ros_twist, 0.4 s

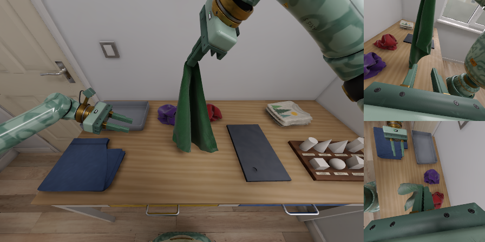R 494 -28 473, 40 43 -81, 90 1 44, 2. L 464 205 249, -1 -91 -42, -100 1 1, 35. Base. Head 0 46. Camera 146 0 599, 70 0 -72, 0 -100 0

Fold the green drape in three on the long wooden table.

right_twist: {linear: {x: 0.000, y: 0.000, z: 0.000}, angular: {x: 0.00, y: 0.00, z: 0.00}}
right_gripper: {position: 0.000}
left_twist: {linear: {x: -0.001, y: 0.000, z: 0.001}, angular: {x: 0.00, y: 0.00, z: 0.00}}
left_gripper: {position: 0.035}
cmd_vel: {linear: {x: 0.000, y: 0.000}, angular: {z: 0.000}}
head: {pan: 0.00, tilt: 0.00}
